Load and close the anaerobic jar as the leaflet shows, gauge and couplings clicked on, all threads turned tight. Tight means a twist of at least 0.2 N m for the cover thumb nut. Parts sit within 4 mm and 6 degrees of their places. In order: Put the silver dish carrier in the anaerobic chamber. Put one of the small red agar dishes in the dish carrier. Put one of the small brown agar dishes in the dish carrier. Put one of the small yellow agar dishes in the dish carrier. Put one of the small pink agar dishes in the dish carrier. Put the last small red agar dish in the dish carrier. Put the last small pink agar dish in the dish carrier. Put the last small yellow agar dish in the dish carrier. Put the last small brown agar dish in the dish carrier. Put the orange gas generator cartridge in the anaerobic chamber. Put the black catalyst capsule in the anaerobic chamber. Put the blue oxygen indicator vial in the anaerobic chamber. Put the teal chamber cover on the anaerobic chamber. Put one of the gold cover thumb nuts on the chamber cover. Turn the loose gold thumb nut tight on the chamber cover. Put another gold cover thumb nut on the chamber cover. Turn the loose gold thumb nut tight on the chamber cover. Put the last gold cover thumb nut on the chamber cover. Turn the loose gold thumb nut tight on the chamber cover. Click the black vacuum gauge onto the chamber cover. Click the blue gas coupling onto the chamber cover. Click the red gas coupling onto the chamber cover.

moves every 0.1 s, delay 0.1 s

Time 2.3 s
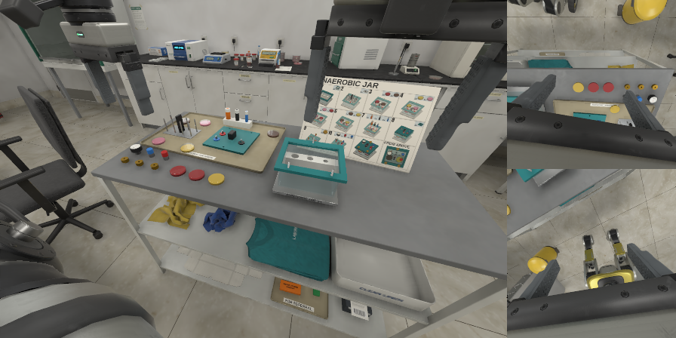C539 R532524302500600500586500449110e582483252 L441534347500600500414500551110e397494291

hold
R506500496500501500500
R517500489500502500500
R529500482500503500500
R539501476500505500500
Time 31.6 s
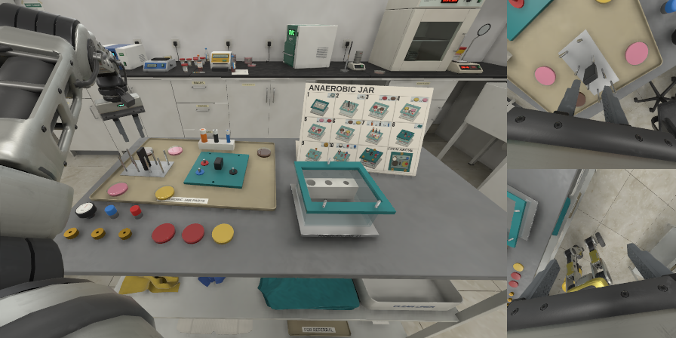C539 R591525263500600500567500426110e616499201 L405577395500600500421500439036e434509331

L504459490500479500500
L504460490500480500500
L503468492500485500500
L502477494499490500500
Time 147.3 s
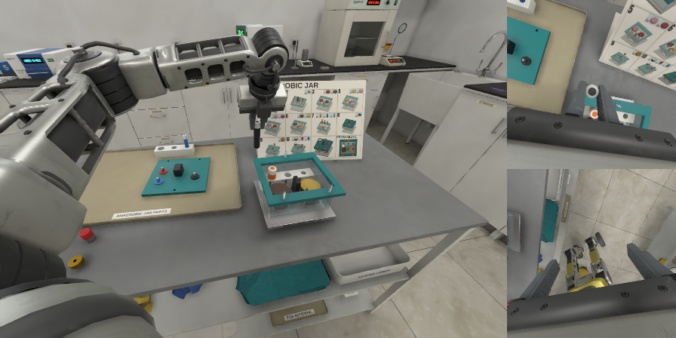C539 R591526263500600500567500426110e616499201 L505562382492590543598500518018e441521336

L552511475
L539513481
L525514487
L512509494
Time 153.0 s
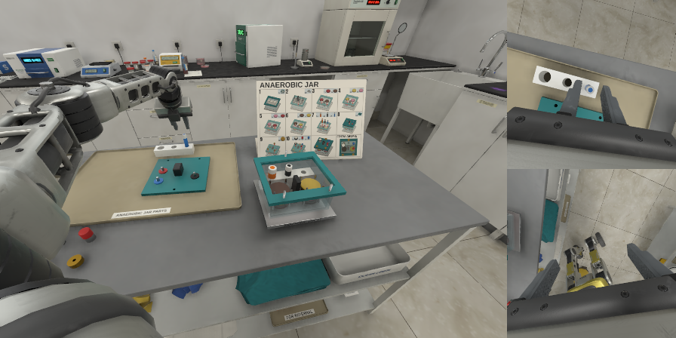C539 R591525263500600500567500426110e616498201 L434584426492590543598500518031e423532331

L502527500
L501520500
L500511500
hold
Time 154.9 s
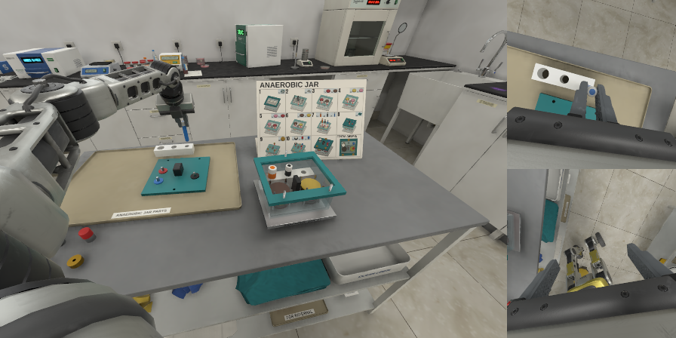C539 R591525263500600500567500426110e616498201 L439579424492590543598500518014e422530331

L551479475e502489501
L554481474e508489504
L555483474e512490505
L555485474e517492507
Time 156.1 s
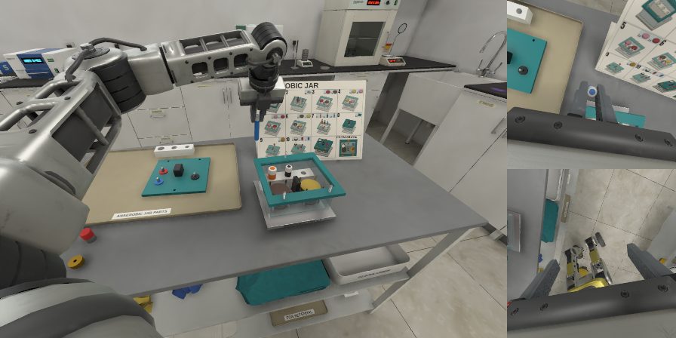C539 R591526263500600500567500426110e616499201 L508560389492590543598500518014e447520336

L556501473e546493497
L554509474e547498495
L549515476500499499500
L534521484
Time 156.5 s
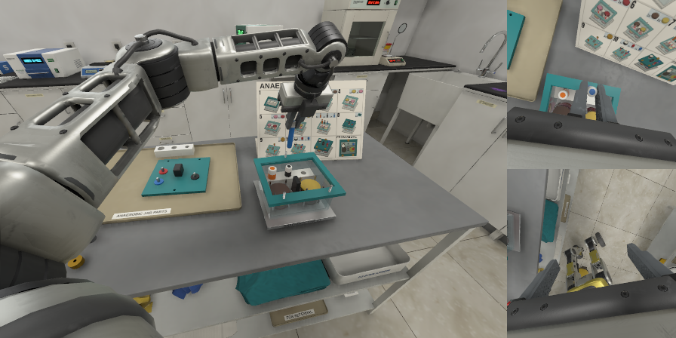C539 R591526263500600500567500426110e616499201 L529560378492590543598500518014e467518335

L518522492
L506515497
L501505499500501500500
hold
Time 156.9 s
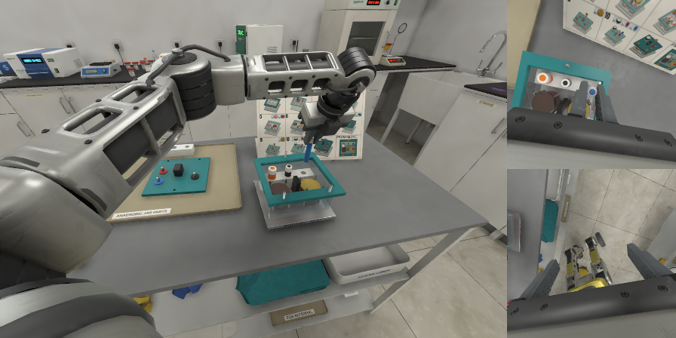C539 R591526263500600500567500426110e616499201 L542569372492590543598500519014e476521334

hold
L500509501
L500519501
L499524500
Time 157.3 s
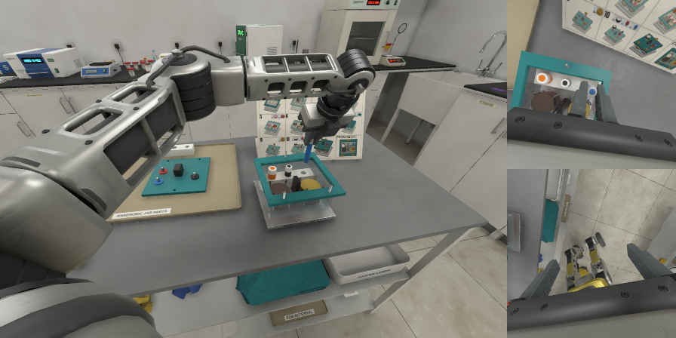C539 R591526263500600500567500426110e616499201 L542570372492590543598500518014e476522334

L499524500
L500524500
L500524500499500500500
L500525499
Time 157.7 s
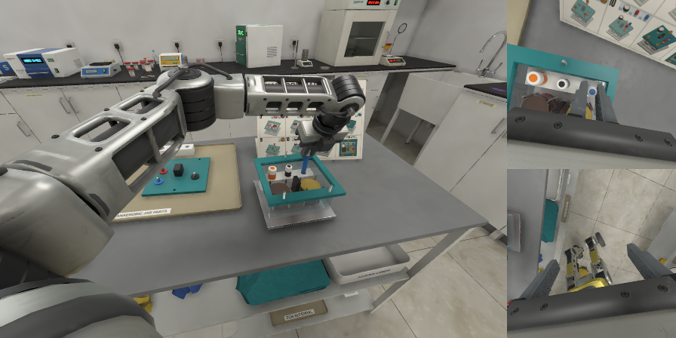C539 R591526263500600500567500426110e616499201 L542580372492590543598500518014e475527335

L500524500
L500519500
L500514500
L500507500
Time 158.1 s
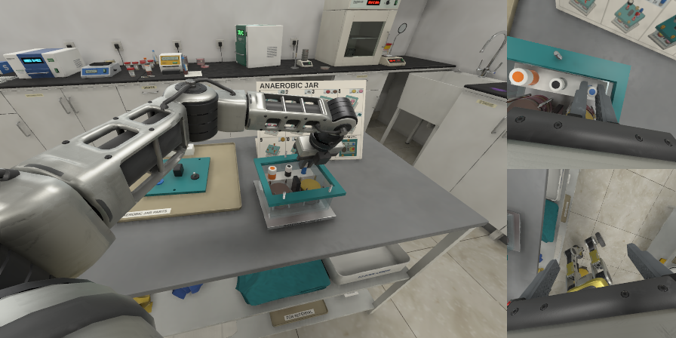C539 R591526263500600500567500426110e616499201 L542591372492590542598500518014e476532335

L500503500
hold
hold
L500503500500500500516
hold
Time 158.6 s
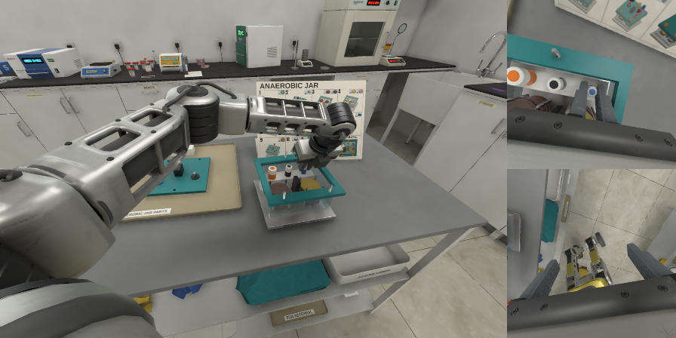C539 R591526263500600500567500426110e616499202 L542592372492590543598500518014e476533335

hold
hold
hold
hold
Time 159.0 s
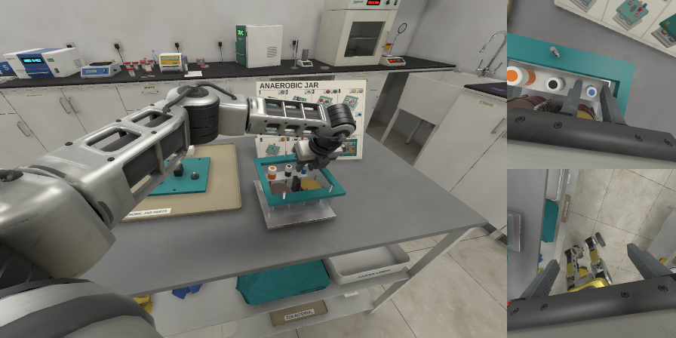C539 R592526263500600500567500426110e616499201 L542593372492590543598500518030e476533335

hold
hold
hold
hold
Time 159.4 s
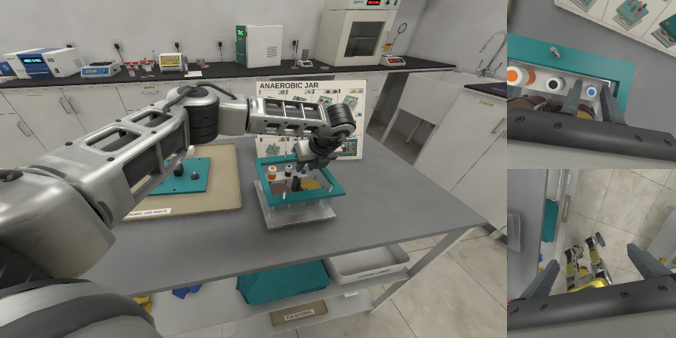C539 R591526263500600500567500426110e616499201 L542593372492590543598500518030e476533335

hold
hold
hold
hold
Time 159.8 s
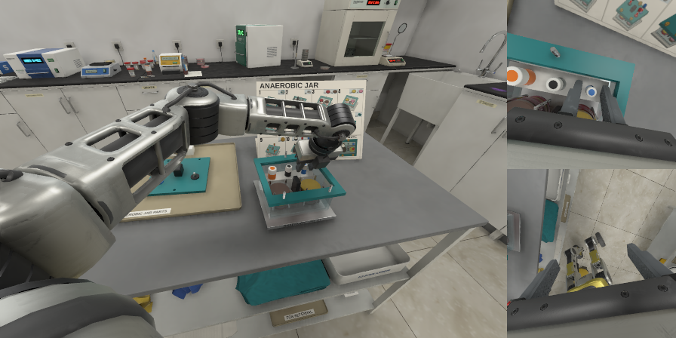C539 R591526263500600500567500426110e616499201 L542593372492590543598500518030e476533335

L500488500
L500475500
L499467500
L495466500499500500500
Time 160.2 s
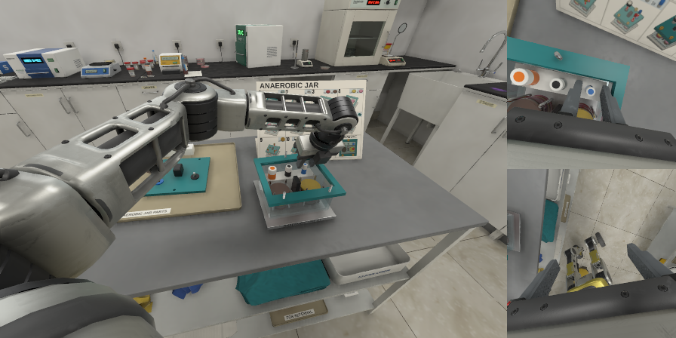C539 R591526263500600500567500426110e616499201 L542588372492590543598500518030e476531335

L480473503497500500500
L464482505496501500500
L450491508495501500500
L442498508494501500500
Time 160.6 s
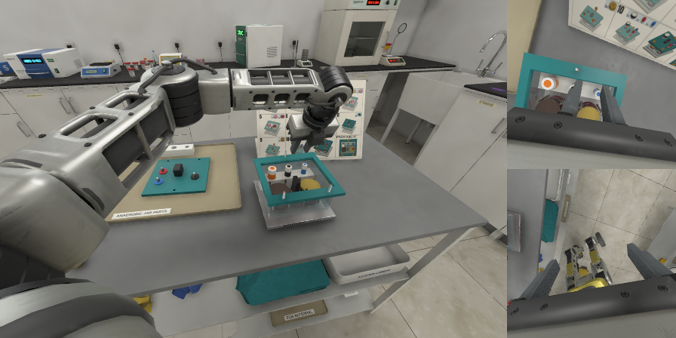C539 R591526263500600500567500426110e616499201 L533576373492591540598500518030e467525337

L439502509493502499500
L439505508492502499500e445502495
L439508508492501499500e449501491
L439509508492501499500e452505488
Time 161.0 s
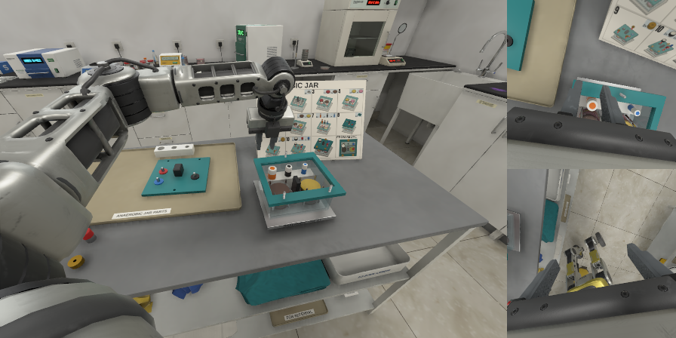C539 R592526263500600500567500426110e616499201 L508576377494595531599501515030e443526337

L440510508491502499500e457506486
L440511508491502499500e462506485
L440511508492502499500
L440513507492501499500
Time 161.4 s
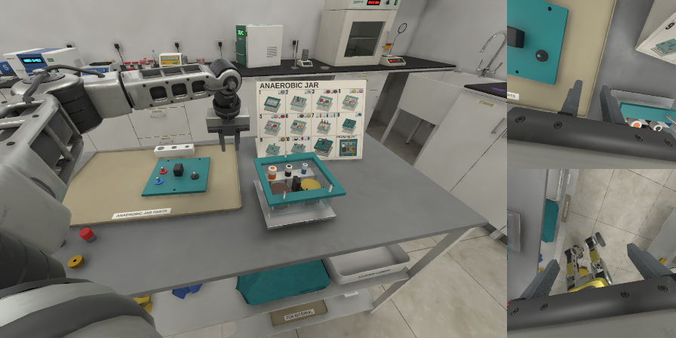C539 R592526263500600500567500426110e616499201 L481580381497598518599501513030e423528331

L440514507492501499500
L441516507493502500500
L443518507494502500500
L447520507494501499500
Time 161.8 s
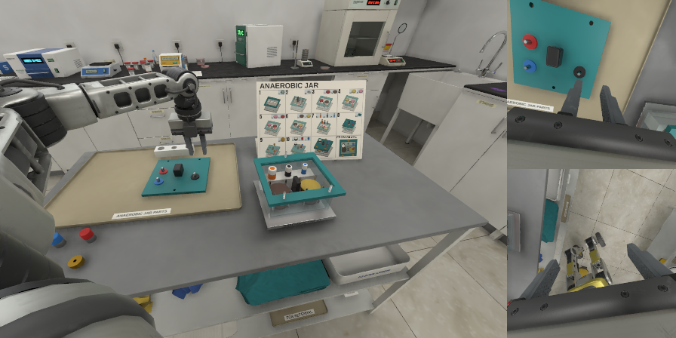C539 R591526263500600500567500426110e616499201 L455587384499600507599501510030e411531324

L460520505496500499500
L475518503498501500500
L488510502
hold
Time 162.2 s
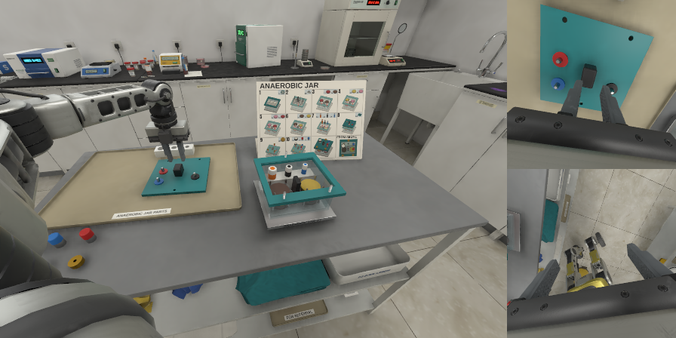C539 R592526263500600500567500426110e616499201 L438594387500600501600500509030e407534321

L500500500
hold
L500502500499500500516
L501509500
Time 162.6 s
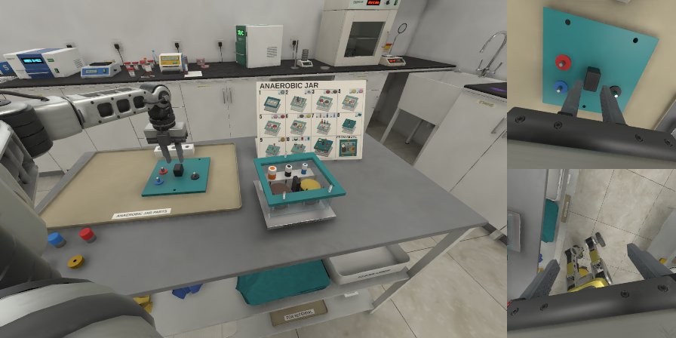C539 R591526263500600500567500426110e616499201 L436596387500600500600500508030e407534321

L501517499
L500522499
L500523500
L500519500
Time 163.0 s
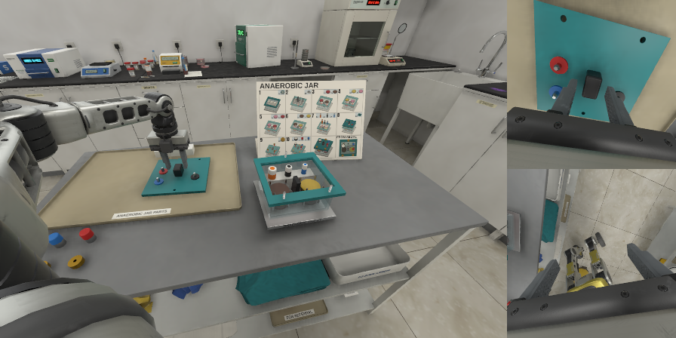C539 R591526263500600500567500426110e616499201 L436604387500600499600501508046e408535322

L500513500
L500506500
hold
L500500500
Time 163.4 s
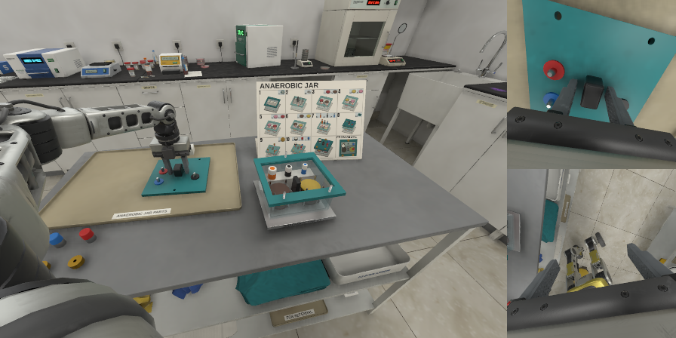C539 R591526263500600500567500426110e616499201 L436608387500600499600500508046e409537323

hold
L500500500500500500460
L500500500500500500460
L500500500500500500460
L500500500500500500490
L500500500500500500490
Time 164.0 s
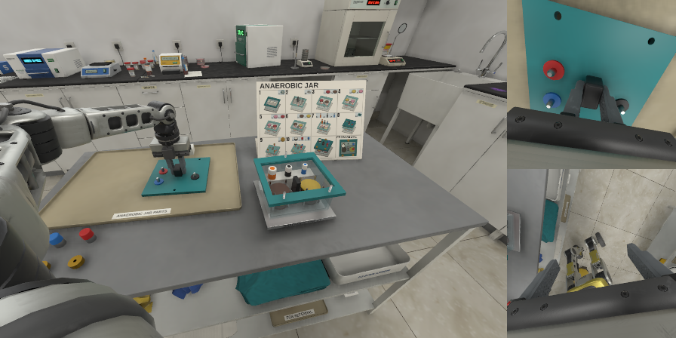C539 R591526263500600500567500426110e616499201 L436608387500600499600500508026e409537323

L500500500500500500490
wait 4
L500488500
L500475500
L501463501500501499500
L503457499500504500500
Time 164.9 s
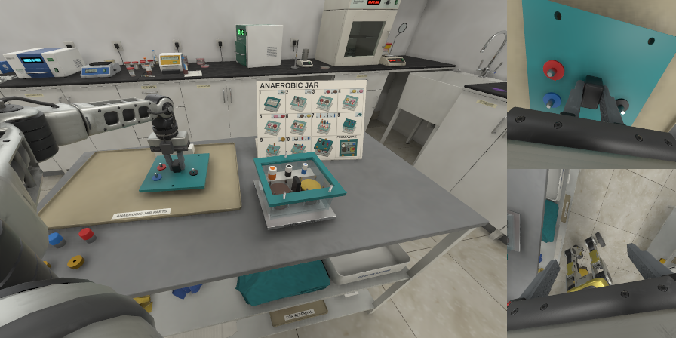C539 R592526263500600500567500426110e616499201 L436602387500600499600500508026e408536322

L511459497500513500500
Re500500501 L521466494500521500500e502489501
L527474492500525500500
L529480491500525500500
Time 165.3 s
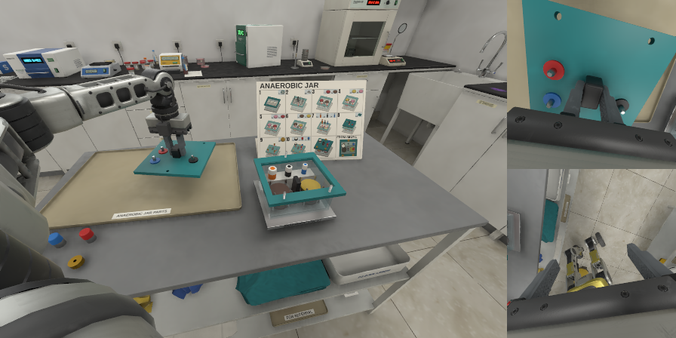C539 R591526263500600500567500426110e616499201 L441588385500600499599500490026e408532322

L530485492500525500500
L529487492500525500500
L528488492500525499500
L528489492500525499500
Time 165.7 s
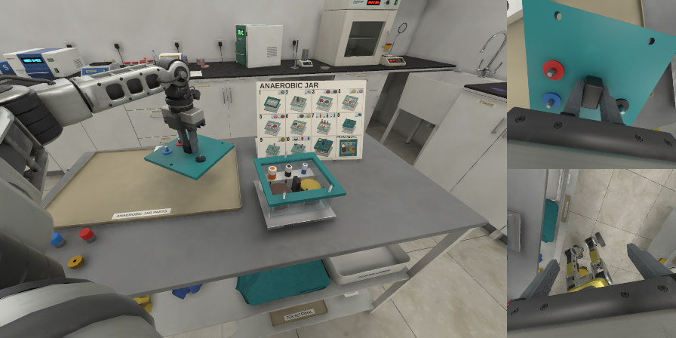C539 R591526263500600500567500426110e616499201 L455580381499600499586501449026e411530324

L527491492500525500500
L527492492500525500500
L526492493500525500500
L526492492500525500500
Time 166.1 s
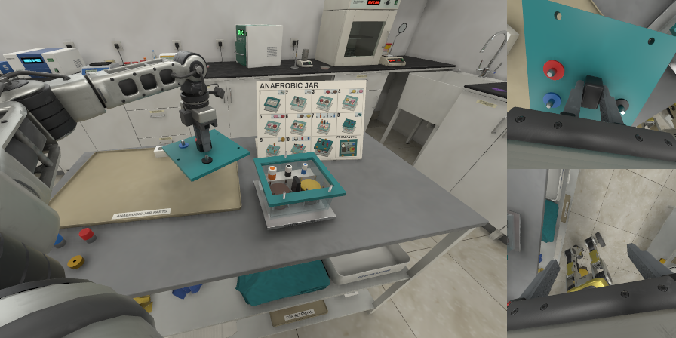C539 R591526263500600500567500426110e616499201 L465577378499600500564500423026e415529327

L526493492500525500500e513495507
L525493493500524500500e514494507
L525493493500524500500e513495506
L525494492500525500500e513498506
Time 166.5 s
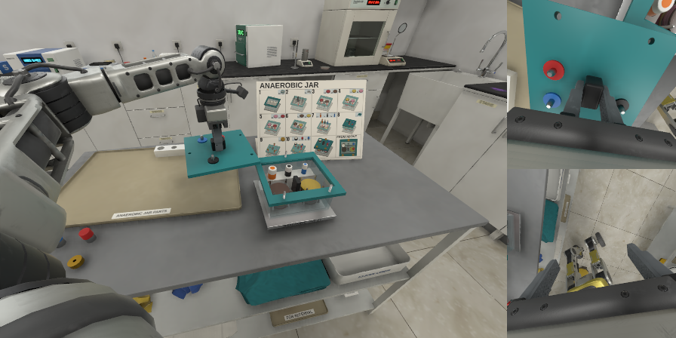C539 R592525263500600500567500426110e616499201 L478574374499600500526500404026e421527330

L525495492500525499500e515498507
L525495492500525500500e515497506
L526495492500525500500e518496507
L526495492500525500500e517498506
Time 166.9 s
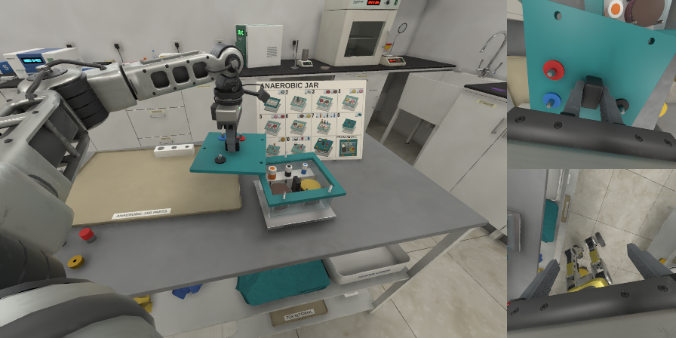C539 R591526263500600500567500426110e616499201 L489573371499600500488500401026e427526333

L525495492500525500500e518499506
L525496492500525500500e518497505
L527496492499525500500e519495504
L528496491500525500500
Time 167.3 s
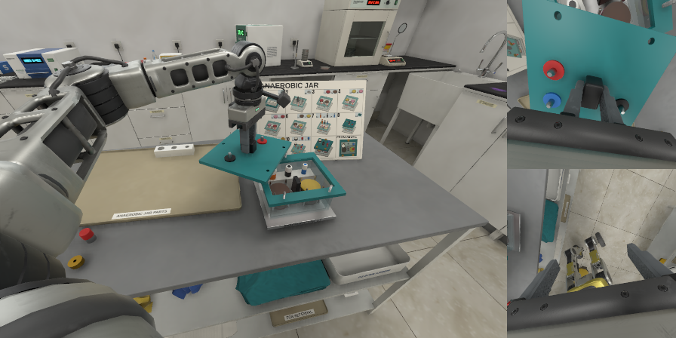C539 R592526263500600500567500426110e616499201 L500572367499600500451500413026e435525335

L528497491500525499500
L529497491500525499500
L530498491500525500500
L531499490500525500500
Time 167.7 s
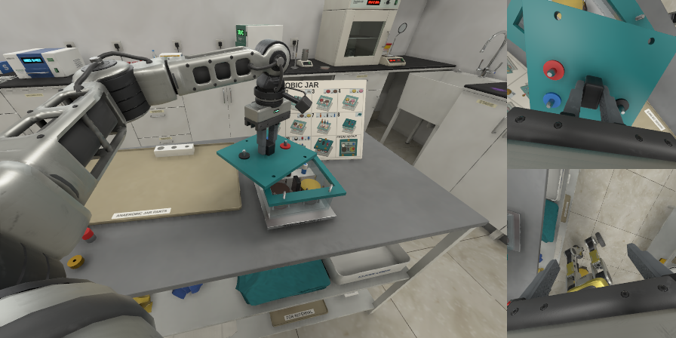C539 R591525263500600500567500426110e616499201 L511571364500600500425500434026e445524337

L533501489500525500500
L534502489500524500500
L530506491500521500500
L522509493500516499500
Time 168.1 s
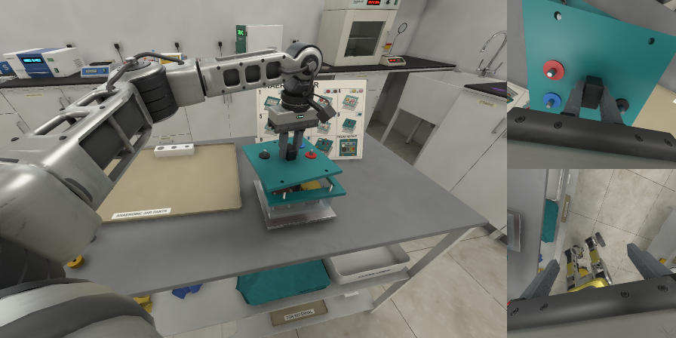C539 R591526263500600500567500426110e616499201 L527572359499600500404499471026e457525337

L511507496500509499500
L503501499
hold
hold
hold
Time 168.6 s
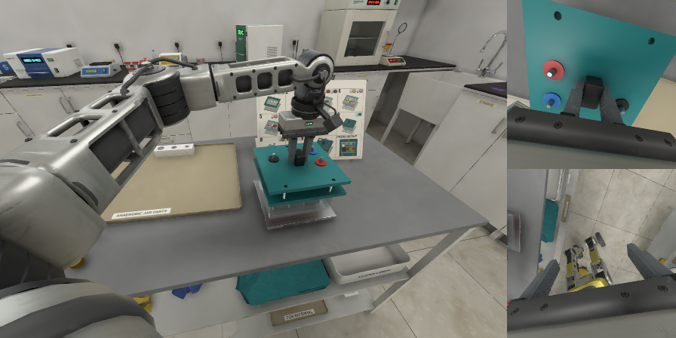C539 R591526263500600500567500426110e616499201 L531575357500600500402500482026e462526337

hold
hold
L500498499
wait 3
L499505500501501500500
L499511500
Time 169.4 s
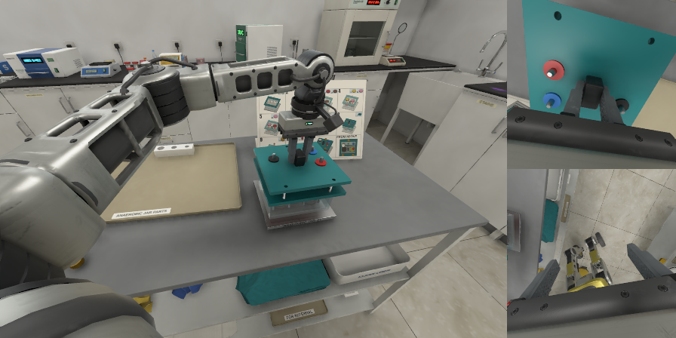C539 R591526263500600500567500426110e616499201 L531575357500600500402500482026e462526337

L500508500
L500501500
hold
hold
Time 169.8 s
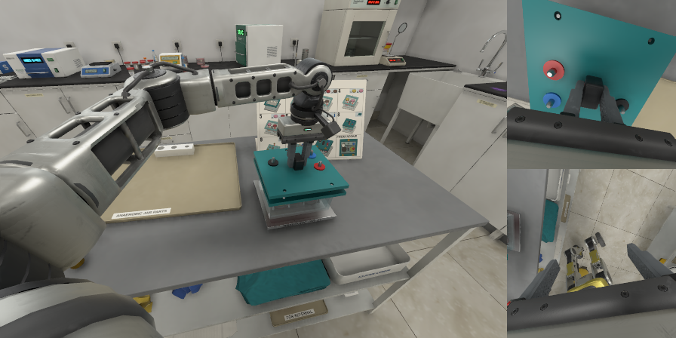C539 R591526263500600500567500426110e616499201 L531578357500600501402500482026e462528337

L500503500
L500507499
L500509499
L500508500
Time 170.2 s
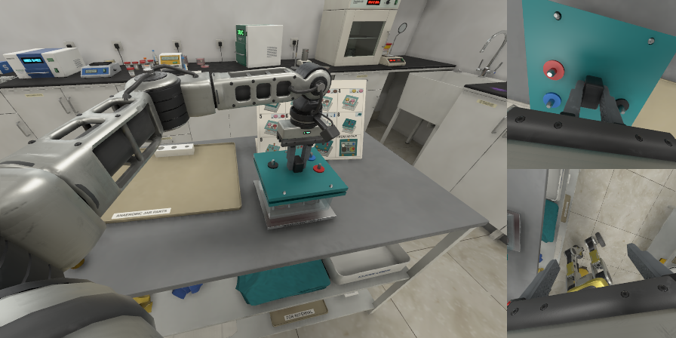C539 R591526263500600500567500426110e616499201 L531581357500600501402500482026e462528337

L500504500
hold
hold
L500503500500500500520
hold
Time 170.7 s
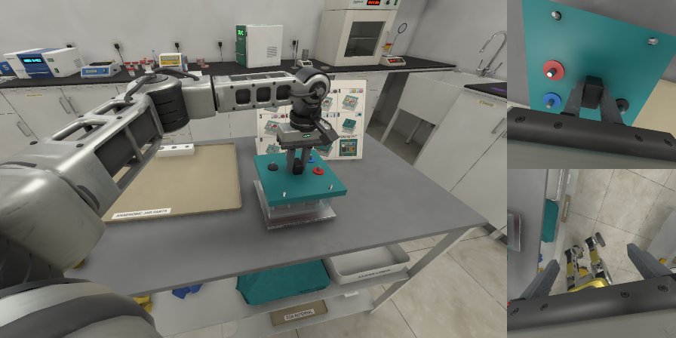C539 R591526263500600500567500426110e616499201 L531582357500600501402500482026e462529338

hold
hold
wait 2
L500485500
L500471500
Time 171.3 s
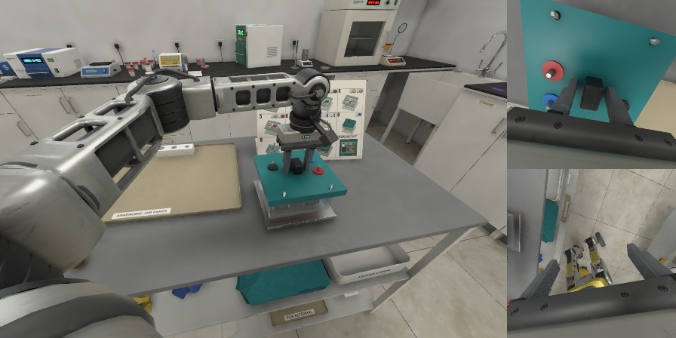C539 R591526263500600500567500426110e616499201 L531583357500600501402500482046e462530338

L500464500
L500467500
L500480500
L500494500
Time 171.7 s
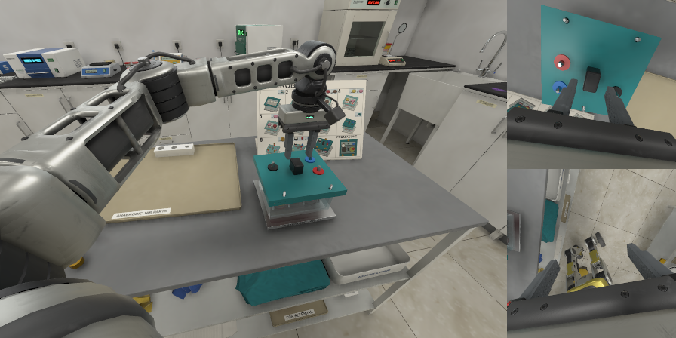C539 R591526263500600500567500426110e616499202 L531569357500600501402500482046e462524337

L500500500
hold
B500500501
B500500511
B500500526
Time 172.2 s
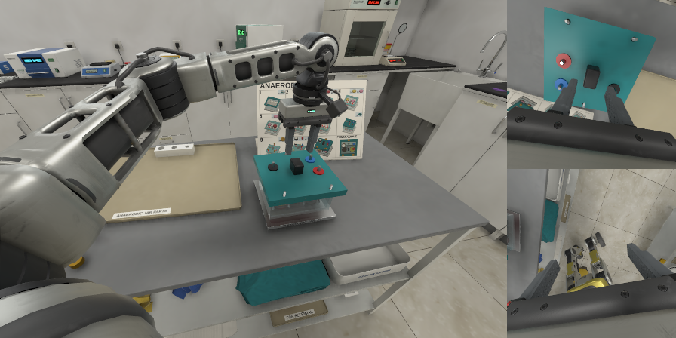C539 R591526263500600500567500426110e616499202 L531568357500600501402500482046e463523337

L498500501 B500500537
R499500501 B500500535
B500500520
R501500499 L502500499
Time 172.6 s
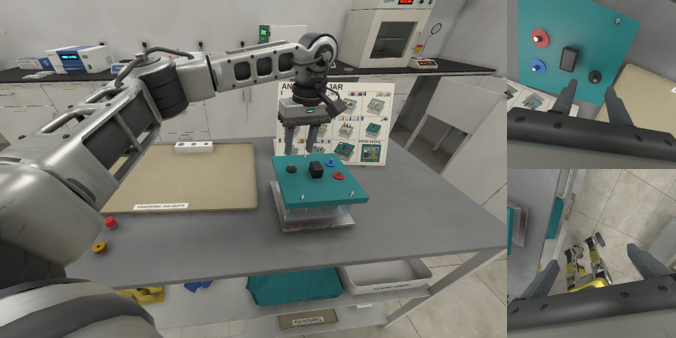C539 R591526263500600500567500426110e616499201 L531568357500600501402500482046e462523337

hold
hold
hold
L488503496500496500496
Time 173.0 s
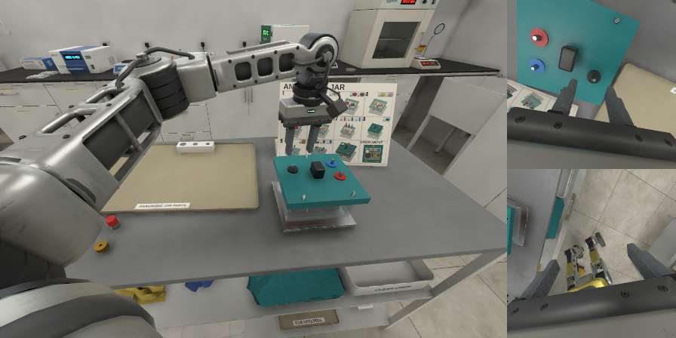C539 R592526263500600500567500426110e616499201 L531568357500600501402500482046e463523337

L474506491500492500500
L459510487500487500500
L448513484500482500500
L443514482499479500500
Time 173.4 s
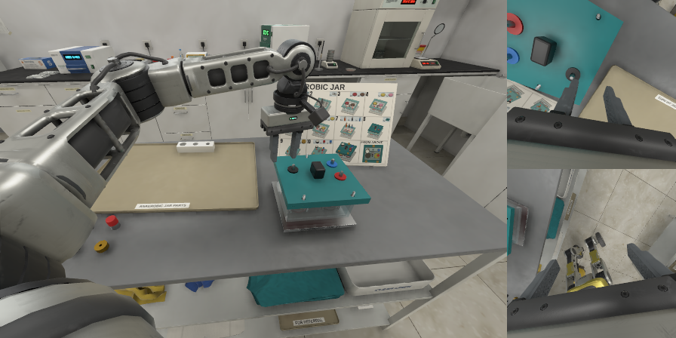C539 R592526263500600500567500426110e616499201 L518571353500600501405501468042e451525338

L441514482499477500500
L441515484500475500500
L440516486500473500500
L440516488499472500500
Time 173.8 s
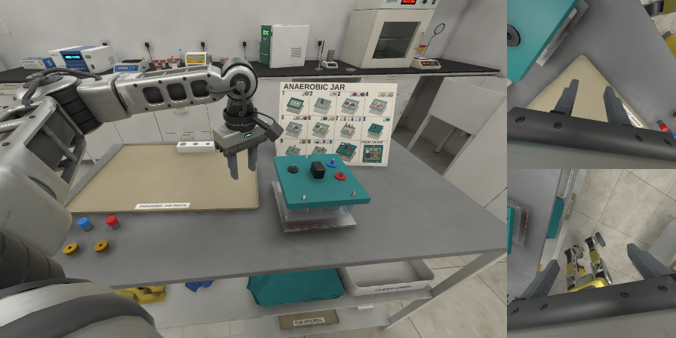C539 R592526263500600500567500426110e616499201 L493577346501600501423501437042e425529332

L440516490499472500500
L440516491499472501500
L440515491499472501500
L441515489500472500500
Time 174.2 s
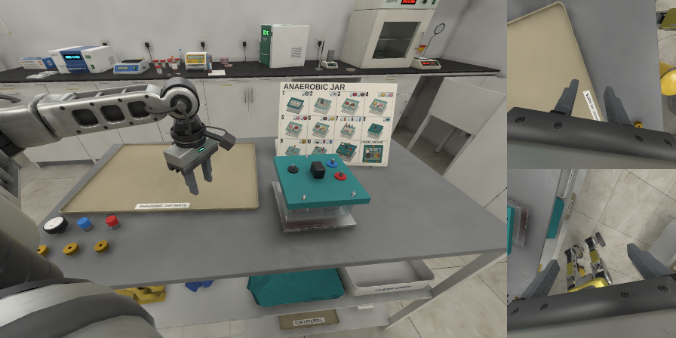C539 R592526263500600500567500426110e616499201 L466584342500600501456501410042e402532317

L441515486500472500500
L442515482499472500500e470502443
Re500502501 L444514478499473501500e476503440
L446515473500475501500e480501437
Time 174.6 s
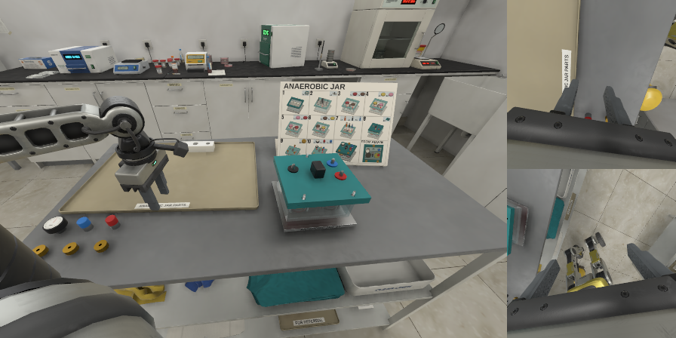C539 R592525263500600500567500426110e616499202 L444590337501600500492500400042e386532293

L448516470500477500500e487497437
L449517469500478500500e493498438
L453518471500480500500e499498444
L463517478499486501500e501498460
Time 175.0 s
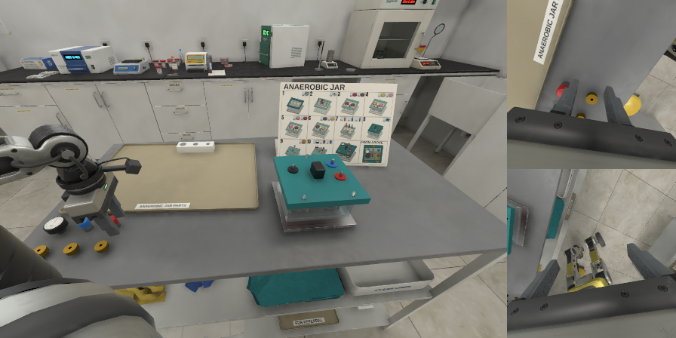C539 R592526263500600500567500426110e616499202 L421597325500600500528500404042e380533266

L474514486499491501500
L487508494
L496503499
L500501500500500500500
